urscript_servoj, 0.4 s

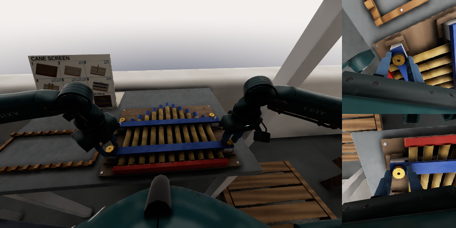R joints 80 65 -77 129 -90 96 -126, 346 -242 69, 0 1 -100, -16 99 1, 34. L joints 98 56 -98 129 -86 87 126, 347 194 67, -1 0 -100, 80 -60 -1, 34. Torso joints 303. Base. Head -4 42. Camera 113 -7 426, 74 -6 -67, -8 -100 0
servoj([1.3973, 1.1385, -1.3357, 2.2589, -1.5710, 1.6716, -2.1914]) # right
rq_move(175) # right
servoj([1.7182, 0.9700, -1.7039, 2.2445, -1.5075, 1.5125, 2.1915]) # left
rq_move(175) # left
set_torso([0.303])
set_base([0.000, 0.000, 0.0000])
set_head([-0.0771, 0.7322])

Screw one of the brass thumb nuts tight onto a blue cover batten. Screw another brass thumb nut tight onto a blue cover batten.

servoj([1.4330, 1.1400, -1.3688, 2.2563, -1.5574, 1.6623, -2.3094]) # right
rq_move(254) # right
servoj([1.7402, 0.9678, -1.7248, 2.2445, -1.4995, 1.5032, 2.3057]) # left
rq_move(254) # left
set_torso([0.302])
set_base([0.000, 0.000, -0.0001])
